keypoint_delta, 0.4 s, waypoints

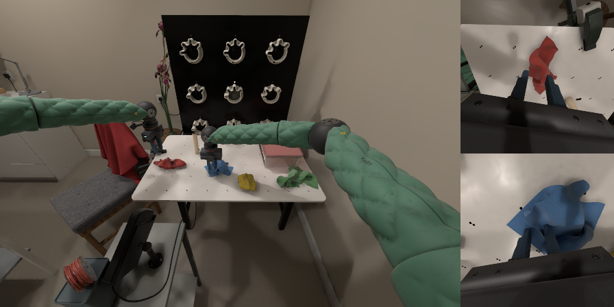R -98 622 701, 0 100 0, 100 0 -5, 25. L -378 505 717, 0 100 0, 21 0 98, 33. Base. Head 2 36. Camera 637, 0 60 80, 100 0 0

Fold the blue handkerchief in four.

R500464500500500501500500500 L519503501495500495502500504 B500500500 E496495
